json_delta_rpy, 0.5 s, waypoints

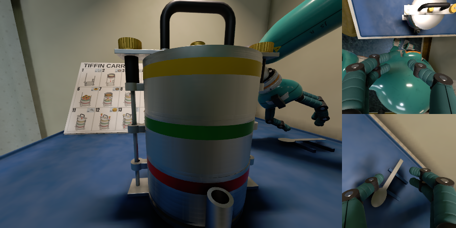R 614 -227 68, 24 -70 -67, -48 -69 54, 48, tips 0 -38 146, 12 27 147, -12 28 147. L 208 115 403, 0 0 -100, 28 -96 1, 32, tips 0 25 145, 12 -24 147, -12 -24 147. Base. Head 16 11. Camera 190 26 153, 94 28 -18, 28 -96 0

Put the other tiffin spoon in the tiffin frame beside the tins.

{"right": {"position": {"x": 0.4, "y": 1.1, "z": -1.8}, "rotation": {"roll": 0.0, "pitch": -17.0, "yaw": -12.8}, "grip": 0.19, "thumb": {"thumb_x": 0.0, "thumb_y": 16.3, "thumb_z": 0.1}, "index": {"index_x": 0.0, "index_y": -8.9, "index_z": 0.0}, "middle": {"middle_x": 0.0, "middle_y": -8.9, "middle_z": 0.0}}, "left": {"position": {"x": 0.1, "y": 0.0, "z": 0.0}, "thumb": {"thumb_x": 0.0, "thumb_y": 0.1, "thumb_z": 0.0}, "index": {"index_x": 0.0, "index_y": -0.4, "index_z": -0.1}, "middle": {"middle_x": 0.0, "middle_y": 0.1, "middle_z": 0.0}}, "base": {"forward": -0.2, "left": 0.1, "turn_left": 0.0}}
